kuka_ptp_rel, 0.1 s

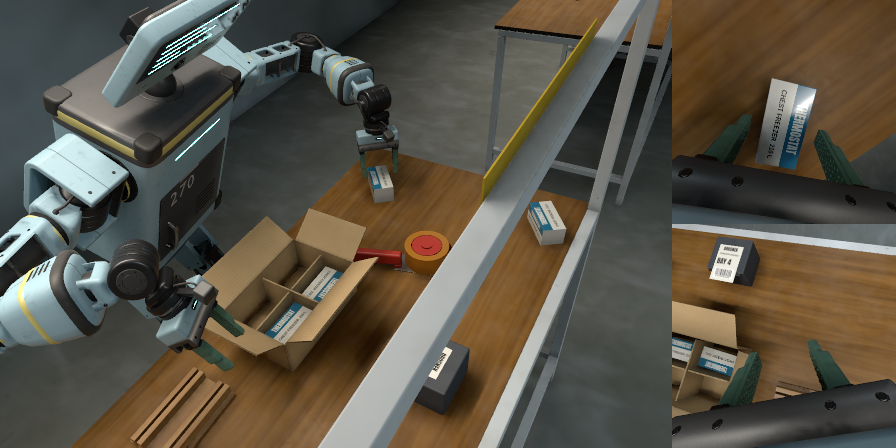R joints 78 89 -44 128 -96 72 25, 441 -387 254, 49 14 -86, 27 -96 0, 58. L joints 74 78 -64 113 -97 73 -27, 421 394 72, 8 -15 -98, -87 -50 0, 78. Torso joints 440. Base. Camera 881 -793 967, -36 67 -65, 92 39 -10

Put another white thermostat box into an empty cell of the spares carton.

R: PTP_REL {A1 -0.01, A2 -0.01, A3 -0.02, A4 -0.05, A5 0.00, A6 -0.02, A7 -0.04}
L: PTP_REL {A1 -0.68, A2 -0.33, A3 -0.30, A4 -0.39, A5 -0.61, A6 -0.78, A7 -0.03}
